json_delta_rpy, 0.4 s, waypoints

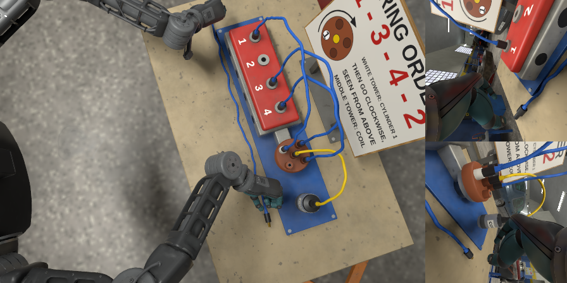R 687 -305 957, -5 -69 -73, 98 -16 8, 16, tips 15 25 124, 15 69 126, 6 43 74, -10 40 66. L 717 324 957, 10 65 -76, -99 3 -10, 28, tips 15 -17 125, 15 -77 126, 6 -43 74, -10 -40 66. Base. Camera 541 -216 1956, 5 14 -99, 95 -32 0

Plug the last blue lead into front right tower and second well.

{"right": {"position": {"x": -0.9, "y": -30.3, "z": -60.6}, "rotation": {"roll": -7.8, "pitch": 5.8, "yaw": 3.8}, "grip": 0.17, "thumb": {"thumb_x": 0.4, "thumb_y": -0.2, "thumb_z": 0.0}, "index": {"index_x": -0.2, "index_y": -0.3, "index_z": 0.0}, "middle": {"middle_x": -0.4, "middle_y": 0.4, "middle_z": -0.2}, "ring": {"ring_x": 0.0, "ring_y": 0.0, "ring_z": 0.1}}, "left": {"position": {"x": -0.3, "y": 25.8, "z": -60.0}, "rotation": {"roll": 9.6, "pitch": 2.1, "yaw": -2.9}, "thumb": {"thumb_x": 0.1, "thumb_y": 0.3, "thumb_z": 0.0}, "index": {"index_x": 0.0, "index_y": -0.1, "index_z": 0.0}, "middle": {"middle_x": -0.1, "middle_y": -0.1, "middle_z": -0.2}, "ring": {"ring_x": 0.0, "ring_y": -0.1, "ring_z": -0.2}}}
